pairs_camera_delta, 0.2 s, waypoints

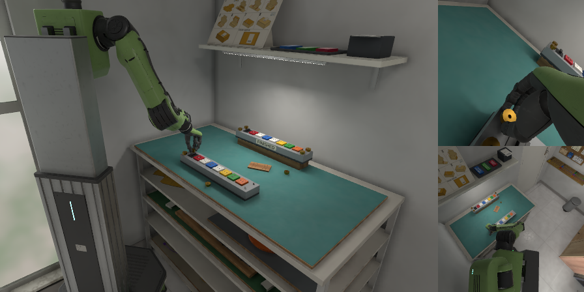R -135 15 1445, -2 92 40, 60 -31 73, 15, tips 14 31 124, 24 62 125, 6 61 125, -10 41 57. Base. Camera 1483, 1 -92 -40

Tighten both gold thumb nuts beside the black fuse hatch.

position x=+2 y=+1 z=+0 rotation rx=+3.1 ry=+4.9 rz=+6.5 grip=-15 thumb thumb_x=+6 thumb_y=+35 thumb_z=-16 index index_x=-4 index_y=-17 index_z=-7 middle middle_x=+0 middle_y=-16 middle_z=-7 ring ring_x=+0 ring_y=+1 ring_z=-1 | base forward=+0 left=+0 turn_left=+0.0
